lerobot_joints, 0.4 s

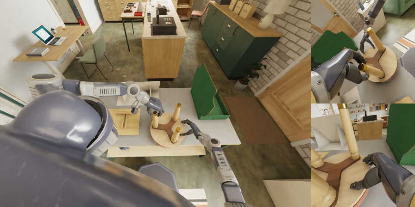R joints 31 19 -62 53 98 -37 -46, 480 30 72, -18 69 -70, 91 38 14, 86, tips 26 -3 125, 21 98 126, 5 98 125, -13 99 122, -28 99 105. L joints 80 81 -115 111 97 -39 -42, 390 219 254, 0 1 -100, -46 89 1, 32, tips 15 -23 124, 24 -70 125, 7 -70 126, -10 -41 63, -21 -39 58. Torso joints 778. Base. Head 32 54. Camera 117 40 830, 49 31 -82, 53 -85 -1
{"right_j1.pos": 31.1, "right_j2.pos": 19.3, "right_j3.pos": -62.3, "right_j4.pos": 52.9, "right_j5.pos": 97.5, "right_j6.pos": -36.5, "right_j7.pos": -46.0, "right_grip.pos": 90, "right_thumb_x.pos": 26.5, "right_thumb_y.pos": -3.5, "right_thumb_z.pos": 124.7, "right_index_x.pos": 21.1, "right_index_y.pos": 97.8, "right_index_z.pos": 125.8, "right_middle_x.pos": 5.4, "right_middle_y.pos": 97.8, "right_middle_z.pos": 125.0, "right_ring_x.pos": -12.8, "right_ring_y.pos": 99.1, "right_ring_z.pos": 121.7, "right_little_x.pos": -27.9, "right_little_y.pos": 99.0, "right_little_z.pos": 105.2, "left_j1.pos": 80.3, "left_j2.pos": 81.1, "left_j3.pos": -115.0, "left_j4.pos": 110.9, "left_j5.pos": 96.7, "left_j6.pos": -38.9, "left_j7.pos": -42.2, "left_grip.pos": 33, "left_thumb_x.pos": 15.1, "left_thumb_y.pos": -23.0, "left_thumb_z.pos": 124.4, "left_index_x.pos": 23.8, "left_index_y.pos": -69.8, "left_index_z.pos": 125.4, "left_middle_x.pos": 6.5, "left_middle_y.pos": -70.3, "left_middle_z.pos": 125.6, "left_ring_x.pos": -9.9, "left_ring_y.pos": -41.0, "left_ring_z.pos": 63.4, "left_little_x.pos": -21.2, "left_little_y.pos": -38.8, "left_little_z.pos": 58.0, "t1.pos": 777.5, "forward.pos": 0.0, "left.pos": 0.0, "turn_left.pos": 0.0, "pan.pos": 31.9, "tilt.pos": 53.9}

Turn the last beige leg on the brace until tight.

{"right_j1.pos": 30.8, "right_j2.pos": 18.6, "right_j3.pos": -61.9, "right_j4.pos": 52.4, "right_j5.pos": 98.2, "right_j6.pos": -35.9, "right_j7.pos": -48.3, "right_grip.pos": 90, "right_thumb_x.pos": 15.2, "right_thumb_y.pos": -3.8, "right_thumb_z.pos": 124.7, "right_index_x.pos": 21.0, "right_index_y.pos": 97.1, "right_index_z.pos": 125.9, "right_middle_x.pos": 4.0, "right_middle_y.pos": 98.0, "right_middle_z.pos": 125.2, "right_ring_x.pos": -12.4, "right_ring_y.pos": 98.1, "right_ring_z.pos": 121.7, "right_little_x.pos": -28.0, "right_little_y.pos": 99.4, "right_little_z.pos": 105.0, "left_j1.pos": 87.2, "left_j2.pos": 73.8, "left_j3.pos": -117.2, "left_j4.pos": 122.0, "left_j5.pos": 52.1, "left_j6.pos": -40.1, "left_j7.pos": 14.3, "left_grip.pos": 33, "left_thumb_x.pos": 15.5, "left_thumb_y.pos": -23.1, "left_thumb_z.pos": 124.4, "left_index_x.pos": 23.8, "left_index_y.pos": -69.9, "left_index_z.pos": 125.4, "left_middle_x.pos": 6.5, "left_middle_y.pos": -70.1, "left_middle_z.pos": 125.7, "left_ring_x.pos": -9.9, "left_ring_y.pos": -40.0, "left_ring_z.pos": 65.6, "left_little_x.pos": -21.1, "left_little_y.pos": -38.5, "left_little_z.pos": 59.2, "t1.pos": 776.2, "forward.pos": 0.0, "left.pos": 0.0, "turn_left.pos": 0.0, "pan.pos": 31.8, "tilt.pos": 53.9}
